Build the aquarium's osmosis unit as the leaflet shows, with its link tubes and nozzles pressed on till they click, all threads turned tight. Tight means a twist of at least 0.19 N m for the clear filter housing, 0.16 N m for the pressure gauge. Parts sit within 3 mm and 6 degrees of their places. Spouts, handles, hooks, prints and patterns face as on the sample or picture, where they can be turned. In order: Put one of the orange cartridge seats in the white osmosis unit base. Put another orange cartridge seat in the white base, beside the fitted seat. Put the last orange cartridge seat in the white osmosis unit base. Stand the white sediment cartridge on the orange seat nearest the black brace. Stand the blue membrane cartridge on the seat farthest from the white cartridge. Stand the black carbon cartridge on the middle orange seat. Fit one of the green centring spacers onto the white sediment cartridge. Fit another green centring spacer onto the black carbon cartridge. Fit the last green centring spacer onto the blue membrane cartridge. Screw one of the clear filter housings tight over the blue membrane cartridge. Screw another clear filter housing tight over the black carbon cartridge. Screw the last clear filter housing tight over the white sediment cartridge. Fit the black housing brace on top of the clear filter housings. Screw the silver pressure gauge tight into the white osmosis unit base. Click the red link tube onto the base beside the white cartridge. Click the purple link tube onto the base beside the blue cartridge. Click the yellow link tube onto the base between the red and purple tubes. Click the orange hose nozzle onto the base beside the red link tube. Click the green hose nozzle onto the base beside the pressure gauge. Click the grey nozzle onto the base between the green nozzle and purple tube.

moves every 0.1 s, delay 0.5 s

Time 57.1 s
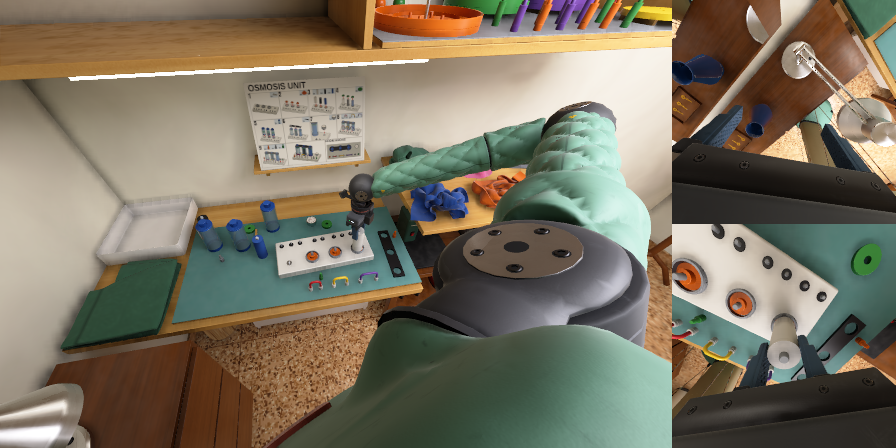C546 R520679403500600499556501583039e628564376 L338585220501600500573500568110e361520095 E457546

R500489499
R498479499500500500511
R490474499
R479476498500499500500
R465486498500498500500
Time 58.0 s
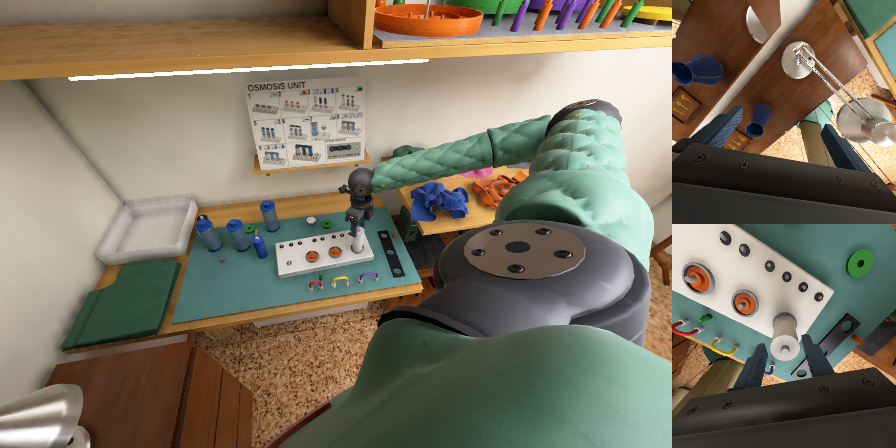C546 R517671403500600499556500583058e627563376 L338584220501600500573500568110e360520095 E457546

R448499497500495501500
R448499497500495501500e451518521
R448499497501495500500e448517520
R446499498501495500500e445515519
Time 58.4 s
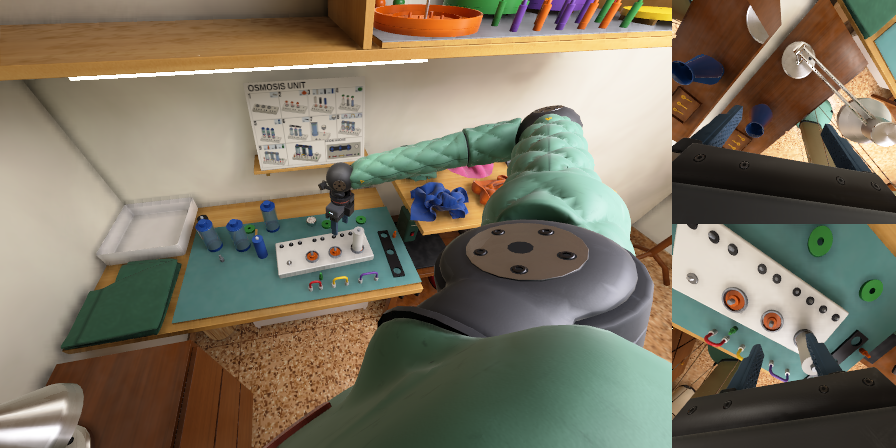C546 R494669403501600499550500586060e612572386 L338585220501600500573500568110e361521095 E457546

R446500498500495501500
R447500498500495501500
R449500498501495500500
R449499498501495500500
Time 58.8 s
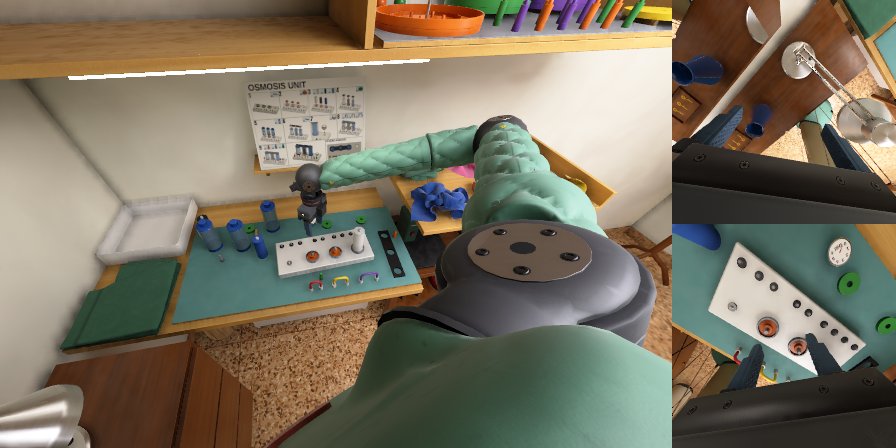C546 R474669402500600500545500589060e592580394 L339584219501600500573500568110e362520095 E457546

R450499498500496501500
R456501498500497501500
R467503499
R481506499
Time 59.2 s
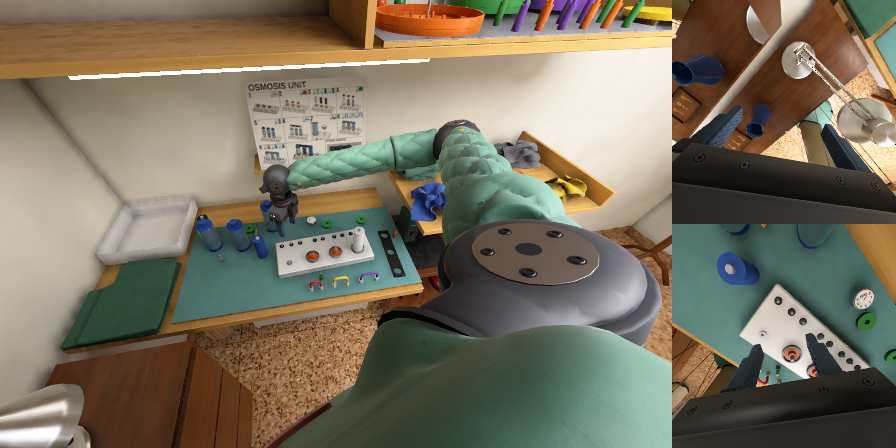C546 R451670401500600500538500593060e571586400 L339585219501600500573500568110e362520095 E457546

R494508500
R500506500
R502503500
hold
